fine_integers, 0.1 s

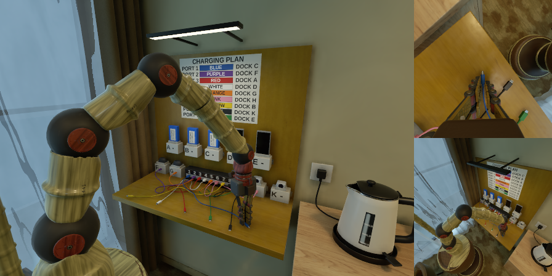R 516 -288 21, -3 -7 -100, -81 59 -2, 9. Base. Camera -181 -457 552, 87 42 -26, 43 -90 0
51576,-28761,2129,13984,-27507,773,879,0,0,0

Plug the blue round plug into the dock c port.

51822,-28337,5728,14530,-27242,796,0,5,-4,0
